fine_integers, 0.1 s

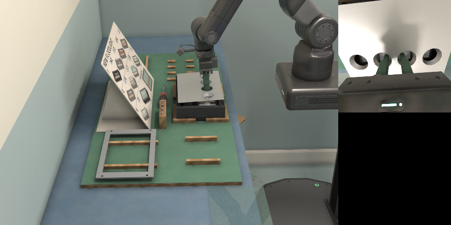R 455 39 83, -6 0 -100, 1 -100 0, 26. Base. Camera 556 1758 932, 2 -87 -49, -100 -1 -3
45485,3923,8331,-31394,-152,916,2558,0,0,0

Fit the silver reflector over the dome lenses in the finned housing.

45338,3993,8168,-31394,-15,934,2005,4,17,0
